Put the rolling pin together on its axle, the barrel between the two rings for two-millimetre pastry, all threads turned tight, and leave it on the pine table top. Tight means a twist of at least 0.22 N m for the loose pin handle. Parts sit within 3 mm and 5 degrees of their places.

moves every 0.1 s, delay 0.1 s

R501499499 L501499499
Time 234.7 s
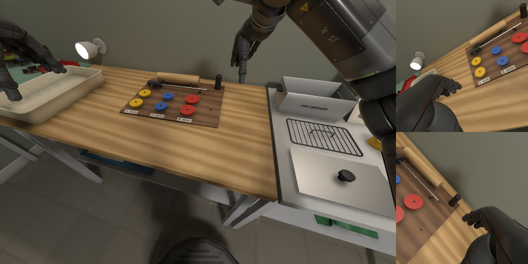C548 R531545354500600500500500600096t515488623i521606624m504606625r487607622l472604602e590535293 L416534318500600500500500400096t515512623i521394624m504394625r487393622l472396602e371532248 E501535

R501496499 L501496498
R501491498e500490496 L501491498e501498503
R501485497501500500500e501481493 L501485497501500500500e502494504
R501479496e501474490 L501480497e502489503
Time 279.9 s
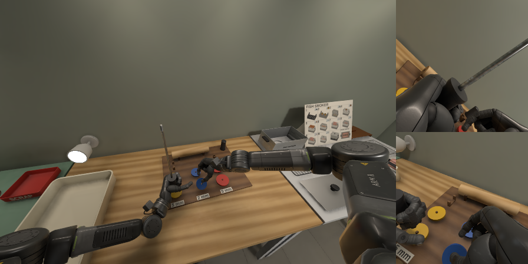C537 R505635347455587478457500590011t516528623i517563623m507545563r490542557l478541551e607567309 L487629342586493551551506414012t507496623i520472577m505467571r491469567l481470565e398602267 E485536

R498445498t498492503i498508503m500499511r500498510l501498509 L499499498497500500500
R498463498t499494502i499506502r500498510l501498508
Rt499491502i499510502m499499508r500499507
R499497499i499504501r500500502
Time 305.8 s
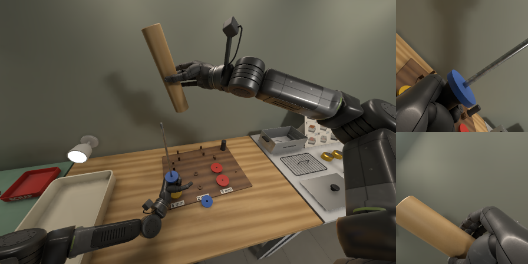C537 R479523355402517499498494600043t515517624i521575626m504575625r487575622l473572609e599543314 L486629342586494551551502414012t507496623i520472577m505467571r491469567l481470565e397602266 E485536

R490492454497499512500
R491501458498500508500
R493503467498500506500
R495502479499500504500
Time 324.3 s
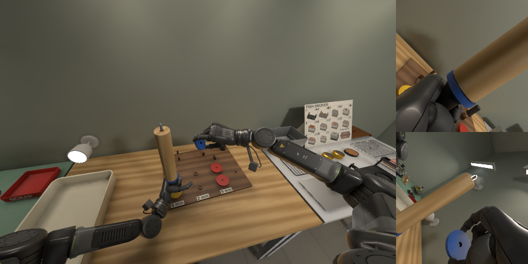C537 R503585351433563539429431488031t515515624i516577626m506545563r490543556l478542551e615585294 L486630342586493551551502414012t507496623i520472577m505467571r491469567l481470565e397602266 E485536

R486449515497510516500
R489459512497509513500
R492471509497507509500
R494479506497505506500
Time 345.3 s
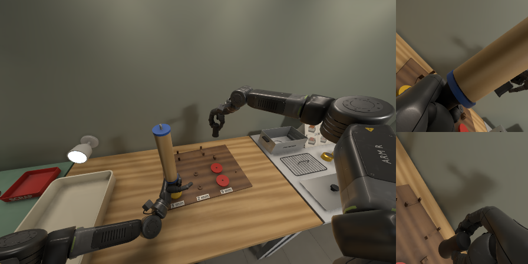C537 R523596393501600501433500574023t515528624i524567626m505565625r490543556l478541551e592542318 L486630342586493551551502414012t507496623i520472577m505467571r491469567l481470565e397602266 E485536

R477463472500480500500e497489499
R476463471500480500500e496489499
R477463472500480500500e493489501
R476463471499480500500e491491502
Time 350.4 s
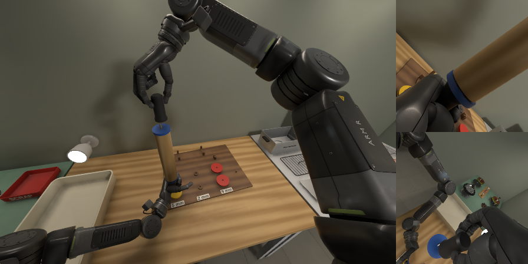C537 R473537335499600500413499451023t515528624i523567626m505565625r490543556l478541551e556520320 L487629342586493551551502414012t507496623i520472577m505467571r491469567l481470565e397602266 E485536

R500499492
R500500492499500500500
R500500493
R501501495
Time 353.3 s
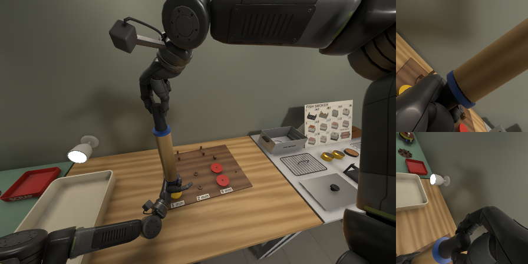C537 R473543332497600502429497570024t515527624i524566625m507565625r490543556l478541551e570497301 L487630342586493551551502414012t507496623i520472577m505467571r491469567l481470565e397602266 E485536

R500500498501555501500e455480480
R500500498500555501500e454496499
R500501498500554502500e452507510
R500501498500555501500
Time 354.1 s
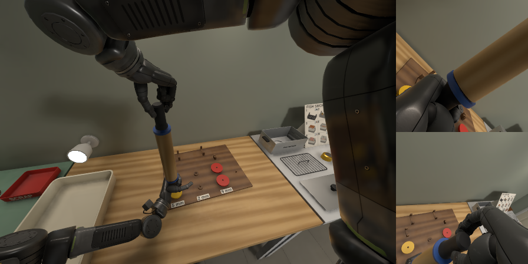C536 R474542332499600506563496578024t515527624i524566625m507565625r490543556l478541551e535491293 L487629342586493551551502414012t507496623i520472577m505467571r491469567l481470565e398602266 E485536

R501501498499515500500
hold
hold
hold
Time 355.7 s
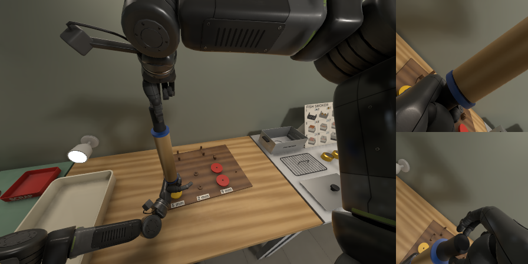C537 R473543332498600503458496591043t515517624i524576625m507575625r490541561l479539556e564503308 L487630342586493551551502414012t507496623i520472577m505467571r491469567l481470565e397602266 E485536

R500499500500444499500r500500502l500500502
R499499501499444499500r500500502e505539522
R499499500499444499500r500500502
R499499499500444499500r500500502l501500501
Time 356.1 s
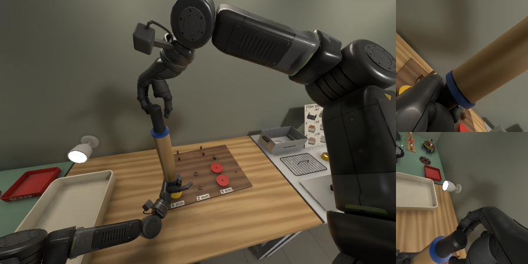C537 R473543333497600501408497538043t515518624i524576625m507575625r490541563l478539558e571518317 L487630342586493551551502414012t507496623i520472577m505467571r491469567l481470565e397602266 E485536

R498499498500444499500r500500502
R499500499500448499500e462518512
R499500498500465500500
R500499498
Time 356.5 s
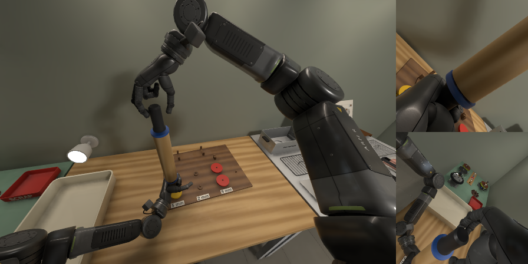C537 R473543332499600499406499466043t515518624i524576625m507576625r490541566l479539559e560529324 L487629342586493551551502414012t507496623i520472577m505467571r491469567l481470565e397602266 E485536

R501499498501497500500
hold
R501499499500500500500
hold
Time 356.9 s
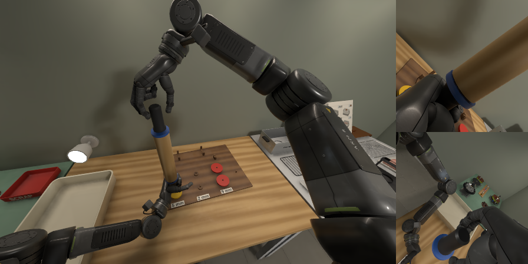C537 R473543332499600499412499453043t515518624i524576625m507576625r490541566l479539559e558530324 L487629342586493551551502414012t507496623i520472577m505467571r491469567l481470565e397602266 E485536

R499498497501504499500t500506500i499494500m500495500
R498497493505512498500t500511500i499489500m500489500
R499496491506524498500t500512500i500488500m500488500
R501497493504539500500t500505500i500495500m500496500
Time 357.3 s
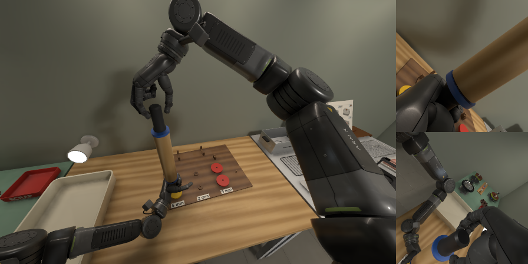C537 R472543332500600501409501459033t515522624i524571626m507571625r490541566l479539559e559528323 L487630342586493551551502414012t507496623i520472577m505467571r491469567l481470565e398602266 E485536

R502498496502549502500t501507498i499497499m499499499r500500499l500500499e530476485
R502499498501553503500t504517495i498492497m499496497r500500497l500500497e524470481
R501499499501553503500t504522492i498488496m499492496
R501499498500553503500t504521493i498487496m500492497r500500497
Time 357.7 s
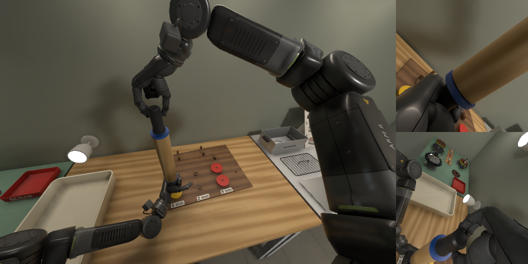C537 R472543331502600504402501517022t514529624i524568626m506564624r490541565l479539558e569520318 L487629342586493551551502414012t507496623i520472577m505467571r491469567l481470565e397602266 E485536

R500498498500553503500t502517493i499489497m500492497r500500497l501501498e491462476
R500498497501554503500t500509497m500494498l501501498
R500498497501552502500t498484507i502507503m500506504r500500504l500499503 Lt491498499
R500499498501535502500t499488506i501505502m500506504l500499504 Lt488496498l502499497
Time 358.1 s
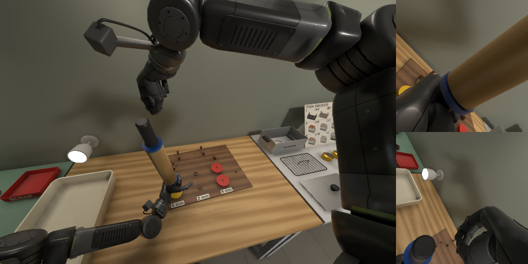C537 R473543331501600504437497578000t517548618i522557623m506555620r490540561l479540555e567505309 L487629342586493551551502414012t506496623i520472577m505467570r491469567l481470565e397602266 E485536

R500499499500515501500t498486505i501504502m500506504 Lt492497499l502498497
Lt494497498
Lt497495498
L501499499500500501500r500499497
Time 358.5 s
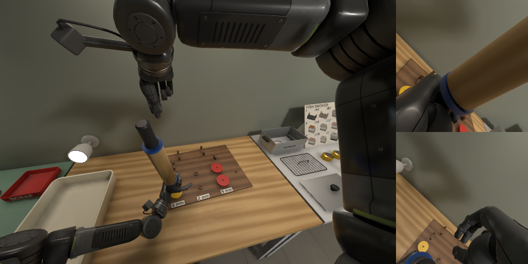C536 R473543331501600504464496593013t515534624i524562625m506561625r490540566l479539559e561500306 L487630342586493551551502414009t496494622i520472577m505467570r491469567l480469565e398602266 E485536

hold
hold
hold
hold
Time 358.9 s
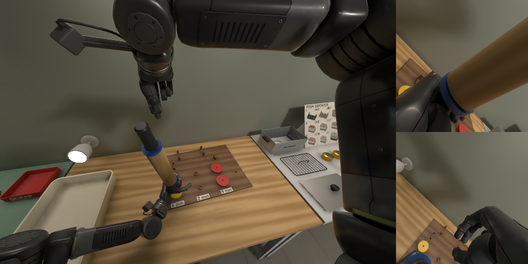C536 R473543330501600504464496593014t515533624i524562625m506562625r490540566l479539559e561500306 L487630342586492551551503414005t493489620i520472577m505467571r491469567l480469565e398603266 E485536

Rt500495500i500504500m500504500 L501498500
Rt500490500i500510500m500510500
Rt500485500i500515500m500515500
Rt500482500i500517500m500517500
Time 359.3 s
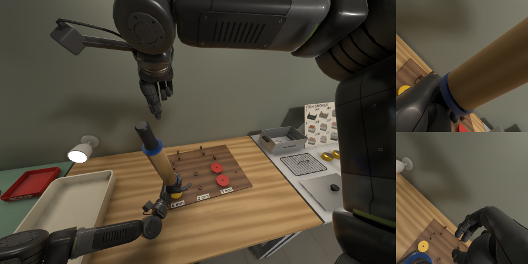C537 R473543331501600504464496593022t515529624i524565625m506566625r490540566l479539559e561500306 L487630342586492551551503414005t493490620i520472577m505467571r491469567l480469565e398603266 E485536

Rt500482500i500518500m500518500
Rt500485500i500514500m500514500
hold
hold
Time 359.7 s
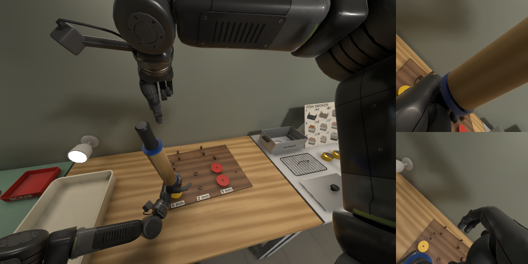C536 R473543331501600504464496593064t514508624i524587626m506587625r490540566l479539559e561500306 L487630342586492551551503414005t493490620i520472577m505467571r491469567l480469565e398603266 E485536

hold
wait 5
Lt493501499i499496499m500497497r500498495l501498495
Lt490499498r500498494
Lt489496497i499496499m501497497l501499495
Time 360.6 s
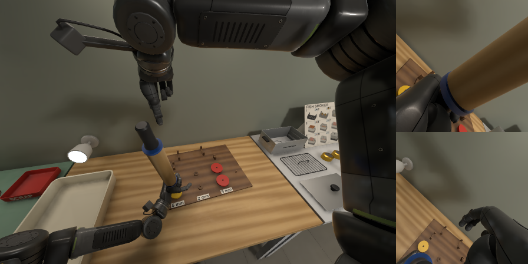C537 R473543331501600504464496593072t514503624i524590625m506590625r490540566l479539559e561500306 L487630342586492551551503414006t492490620i520471577m505466570r491469567l480469564e398603266 E485536

Lt492494497i500497497m501497496
Lt498495499
Lt505498501i500498496
hold
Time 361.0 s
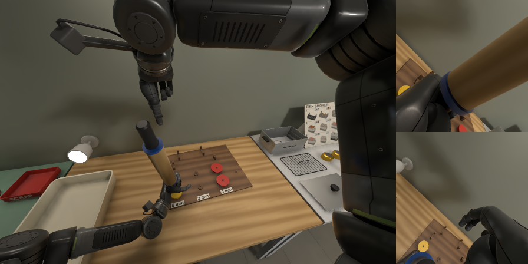C537 R473543331501600504464496593072t514503624i524590625m506590625r490540566l479539559e561500306 L487630342586492551551503414006t481487616i519466573m506465570r491469566l480469563e398603266 E485536

hold
Lt502506502i501498496
Lt503507502
Lt504507502
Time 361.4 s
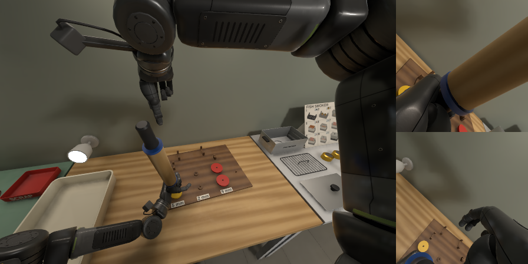C536 R473543331501600504464496593072t514503624i524590625m506590625r490540566l479539559e561500306 L487630342586492551551503414008t487488618i519465571m506465570r491469566l480469563e398603266 E485536

Lt504502501
Lt503496500
R501496499500498500500t501507500i500495500m500495500 Lt499494499
R501491499500493500500 Lt496493498
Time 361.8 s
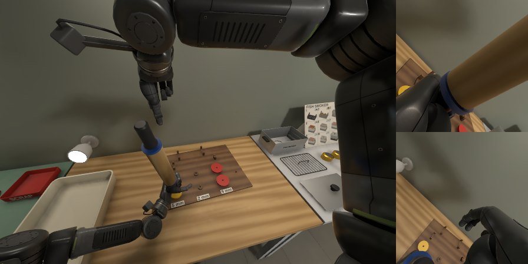C537 R473543331501600504464496593072t514503624i524590625m506590625r490540566l479539559e561500306 L487630342586492551551503414013t491493620i520465571m506465570r491469566l480469563e398603266 E485536

R501486499500488500500i500495500m500495500 Lt494492497
R501482498500483500500t500505500i500495500m500495500 Lt493492496
R502480499500481500500i500495500m500495500 Lt496493497
R501479499500480500500t500510500m500496499r500500499 Lt500497499
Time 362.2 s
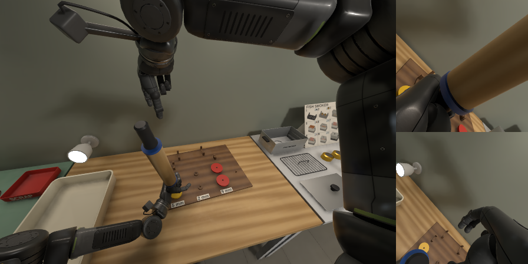C536 R473538331500600504451497587059t515510624i524584625m506584625r490540566l479539559e564502307 L487630342586492551551503414004t485484617i520465571m506465570r491469566l480469563e398603266 E485536

R501484499500480500500t500501500m500498500r500500501
R501490500500480500500t500508500i500495500m500496500r500500499l500500499
R501496500500480500500t500497500i500499500m500500501r500500501l500500501e506511508 L500498499498500501500
R501498500500480500500i500501500e505511508 L500499499497500501500
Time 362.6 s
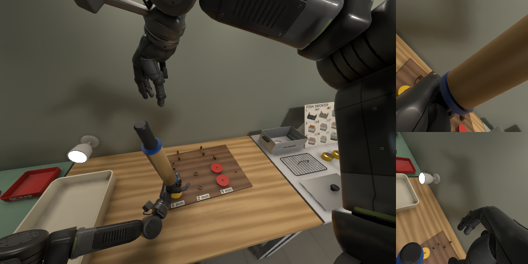C536 R473532331500600504429497570049t515516624i524580625m506580625r490540566l479539559e567506310 L487630342586492551551503414002t485481616i520464571m506465570r491469566l480469563e398603266 E485536

R501499500499480499500l500500501 L500499499496500502500
R500499500499480499500 L501499499495500502500
R500499500500481500500 L501499500495500502500
R501499500500481500500 L500499500495500502500
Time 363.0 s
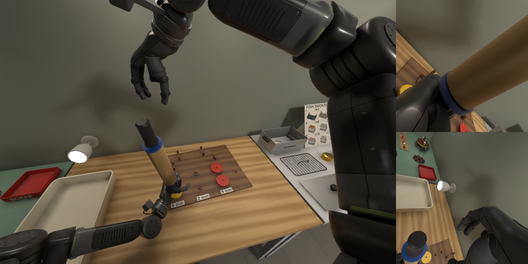C536 R473532331500600503413498549051t515514624i524580625m506580626r490540566l479539560e568511313 L487630342586494551551500414002t485482616i520464571m506465570r491469566l480469563e397602266 E485536

R501499500500480500500 L500499500495500503500
R501499500499480499500 L500499499495500503500
R500499500499480500500 L501499499495500502500
R500499500500480500500e493509506 L501499499495500502500
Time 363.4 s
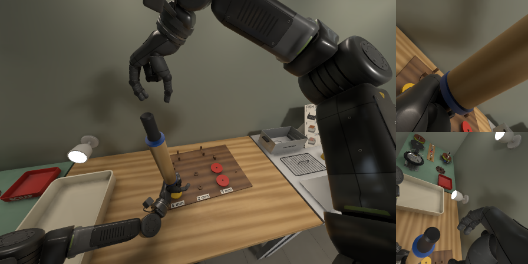C537 R473532332499600502403499524052t515514624i524580625m506580626r490540566l479539560e567516317 L487631342586497551551497414002t485482616i520464571m506465570r491469566l480469563e396601266 E485536

R500499500500480500500 L500499500495500502500
R501499500500480499500 L500499500495500502500
R501499500500480499500 L500499499495500502500
R501499500500480499500 L501499499495500502500
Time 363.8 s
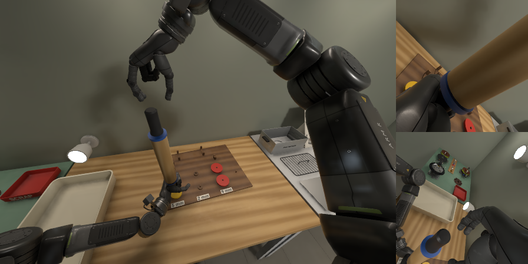C537 R473532332499600502400499497052t515514624i524580625m506580626r490540566l479539560e564520319 L487631342586501551551492414002t485482616i520464571m506465570r491469566l480469563e396600266 E485536

R500499499500480500500 L500499499495500503500
R501499500499480500500 L500499500495500503500
R501499500499481499500 L500499500496500502500
R501499500500481499500 L501499499497500502500
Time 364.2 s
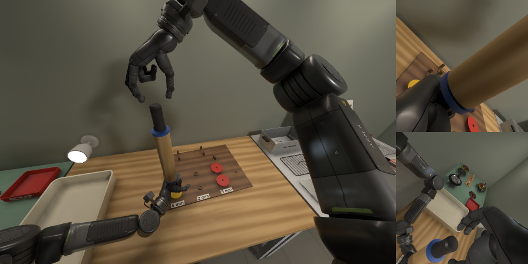C537 R473532333499600501405499470052t515514624i524580625m506580626r490540566l479539560e558523322 L487632342586505551551488415002t485482616i520464571m506465570r491469566l480469563e395598267 E485536

R500499499500483500500 L500499499497500502500
R500499499500486500500e486499500 L500498499
R501499499500490499500 L500498499499500501500
hold
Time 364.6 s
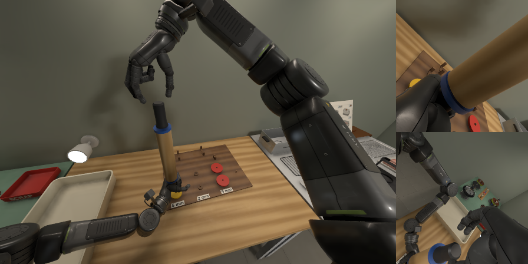C537 R473532333499600500414499449052t515514624i524580625m506580626r490540566l479539560e552525322 L487632342586507551551486415002t485482616i520464571m506465570r491469566l480469563e395597267 E485536

Lt504511503
Lt507514504
Lt508513504
R500500500t500503500i500497500m500496499 Lt508507502
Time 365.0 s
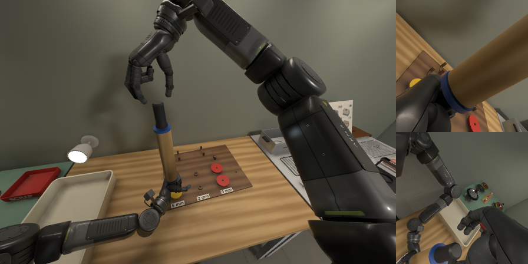C537 R473532333500600500417500445052t515514624i524580625m506580626r490540566l479539560e550524322 L487632342586507551551486415010t488490618i520464571m506465570r491469566l480469563e395598267 E485536

R499506504499500500500t500505500i500498500m500497499l500500499 Lt506500501
R498513508497500500500t501514498i499493499m500493498r500500498l500500498 Lt502493500
R499519507t500502500i500499500m500499500r500500499l501500500
R500520503t500509499i500494500m500495500r500500498l501500499
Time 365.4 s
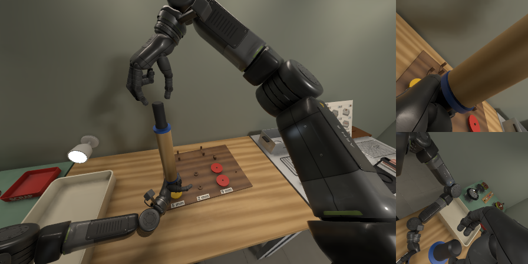C536 R473535335500600499417499445043t516519624i524577625m506576625r490540566l478539559e549526323 L487632342586507551551486415014t496494620i520464571m506465570r491469566l480469563e395598267 E485536

R501518499t499494501i501501500m500502501r500500501l500500501
R501513498i500501500
R501507498 L500497499
L500497499499500502500
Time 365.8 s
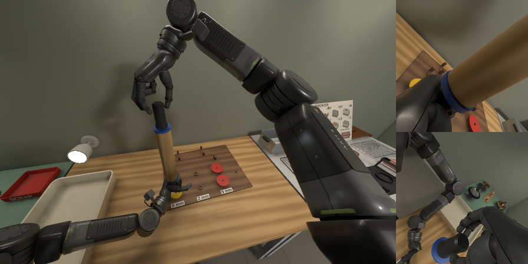C537 R472542336500600498417499445041t515520624i524575625m506575625r490540566l479539559e551531324 L487632342586507551551486415010t495489620i520464571m506465570r491469566l480469563e395598267 E485536

hold
hold
hold
hold
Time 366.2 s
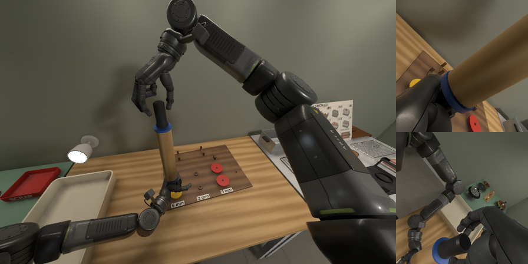C537 R472543336500600498417499445044t515517624i524576625m506576625r490540566l478539560e552531325 L487632342586508551551486415010t495489620i520464571m506465570r491469566l480469563e395597267 E485536

R502498499499508500500t500506500i500495500m500495500
R503498499499518500500t500512500i500489500m500489500e519494498
R503498499500533499500t500512500i500488500m500488500
R503498498500545499500t500505500i500494500m500495500
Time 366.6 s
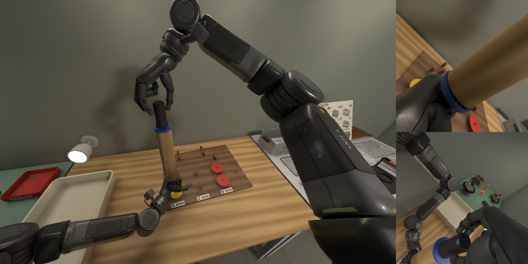C537 R473543336500600497409499458030t515524624i524569625m506569625r490540566l478539560e555530324 L487632342586508551551486415009t495489620i520464571m506465570r491469566l480469563e395597267 E485536

R502498498500551499500t501505498i499499499m500500499r500500499l501500499 L501498499
R501498498500553499500t504517495i499495498m500496497r500500497l501500497e526475485
R499498499500554499500t505526490i498489496m500490495
R499498499500555499500t504524492r500500497l501500497e506463479
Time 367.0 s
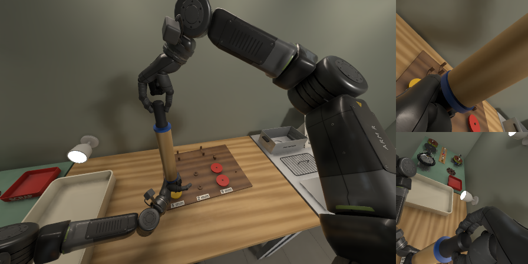C537 R473543336500600497403501525025t514528624i524568625m506568625r490540564l479539558e567523321 L487632342586508551551486415009t495489620i520464571m506465570r491469566l480469563e394597267 E485536

R499498498500555499500t504525492i498485496m500486495r500500497l501500497
R500498498500555499500
R500498498500554499500r500500497l500500498e472464477
R500498499500554499500t504525491i498486496m499487495r500500497l500500498
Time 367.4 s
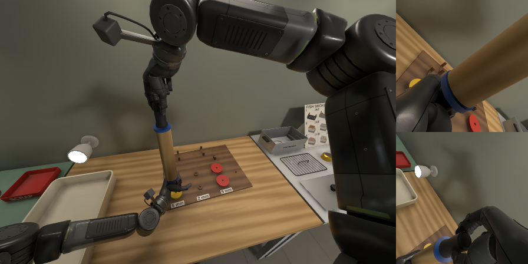C536 R473543336499600497445503584024t514528624i524567625m507567625r490540561l480539555e566509313 L487632342586508551551486415010t495489620i520464571m506465570r491469566l480469563e395597268 E485536

R500498499500555498500
R500498499500555498500r500501498l500501498e451478479
R500498499500554498500
R500498499501554498500
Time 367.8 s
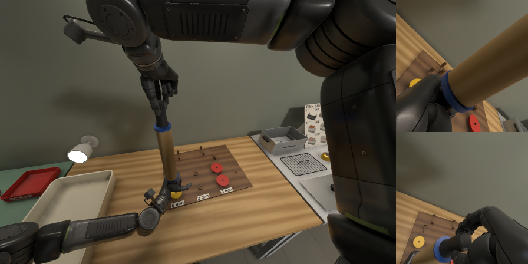C536 R473543337499600497515503599024t514528624i524567625m506567625r491540558l479540552e551498304 L487632342586508551551485415010t495489620i520464571m506465570r491469566l480469563e395597268 E485536

R500498498500554499500m500488495r499501499l500501499
R501498498500551499500
R501499498500534499500e469511500
Rr500501499l500501499
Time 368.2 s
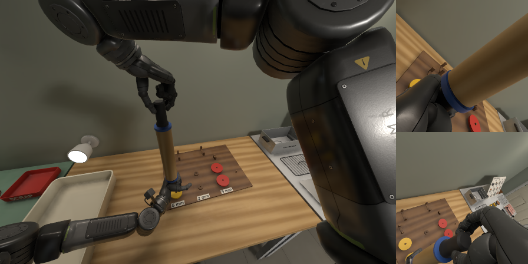C536 R473543337499600498575502566024t514528624i524567625m506567625r490541557l478541551e532498300 L487632342586508551551485415010t495489620i520464571m506465570r491469566l480469563e395597268 E485536

hold
hold
hold
R501498499
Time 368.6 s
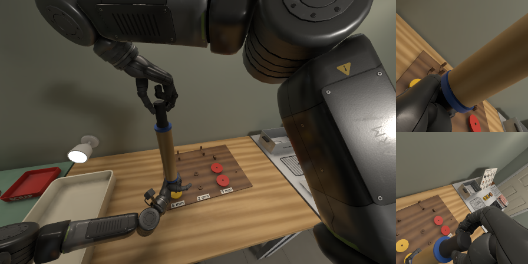C537 R473543336500600498579502561024t514528624i524567625m506567625r490542556l478542551e529500300 L487632342586508551551486415010t495489620i520464571m506465570r491469566l480469563e395597268 E485536

hold
R501498500
hold
hold
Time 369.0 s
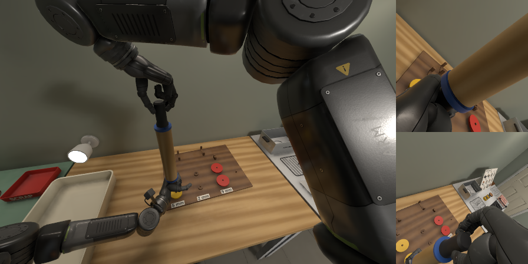C536 R473543337500600498579502561024t515528624i524567625m506567625r490542556l478542551e529500300 L487632342586508551551485415010t495489620i520464571m506465570r491469566l480469563e395597268 E485536

hold
Rt502513496i499493498m500494498
R502498499500495500500t500499500i500499500m500499500
R501498499500478501500i500501500m500501500
R501498499500459501500t500499500i500502500m500502500
R502498499500447502500t499499500i500502500m500503500e548496510
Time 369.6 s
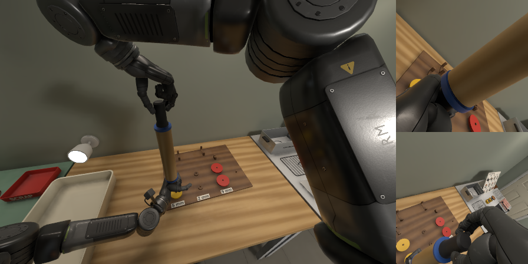C537 R473543337500600498572502569027t515526624i524568625m506567625r490542556l478542551e532499301 L487632342586508551551485415010t495489620i520464571m506465570r491469566l480469563e395597268 E485536

R503498499500444502500t499498500i500503500m500503500
R502499499500445502500t500492500i500507500m500507500r500500503l500499503
R501500499500445502500i500506500r500499504e549518519
R500500499500445502500m500504500r500497505l501498506
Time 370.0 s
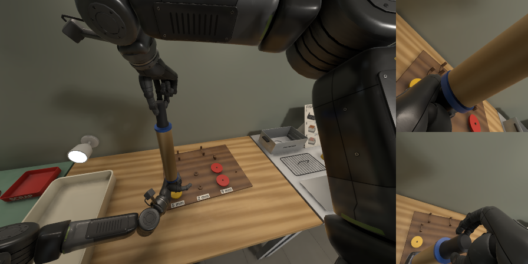C536 R473542337500600497507503600034t514523624i524572626m506572625r490542557l478542551e550500306 L487632342586508551551486415010t495489620i520464571m506465570r491469566l480469563e395597268 E485536

R500499498500445502500t500498500r500499505l500499504
R501499498500444502500r500499504l500500503
R501499498500445502500r500501503l500500502e522536520
R501499499500445502500r500500502
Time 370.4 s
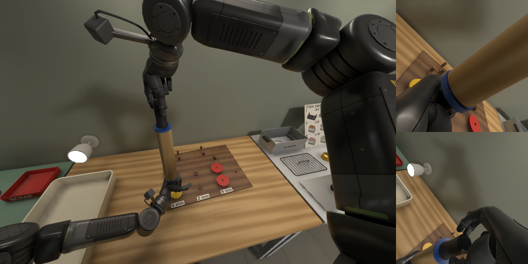C537 R473542336500600497437503578043t515517624i524576625m506576625r490540563l478540557e565511314 L487632342586508551551486415010t495489620i520464571m506465570r491469566l480469563e395597268 E485536

R500499499500444502500r500500502
R500499499500444502500l500500501
R500500499501444501500e475526515
R500499498501444501500
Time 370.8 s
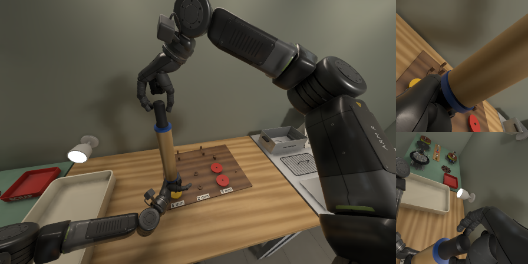C537 R473542337500600496401500514043t515517624i524576625m506576625r490540565l478540558e566525322 L487632342586508551551486415010t495489620i520464571m506465570r491469566l480469563e395597268 E485536

R500499498500448502500l501499501
R500499498500465502500
R500500498
hold
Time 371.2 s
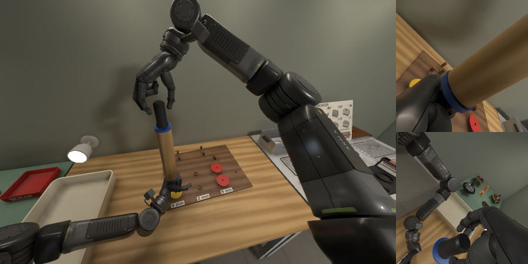C537 R473542336500600496413498450043t515517624i524576625m506576625r490540566l479539559e553532325 L487632342586508551551486415010t495489620i520464571m506465570r491469566l480469563e395597267 E485536

hold
hold
hold
hold
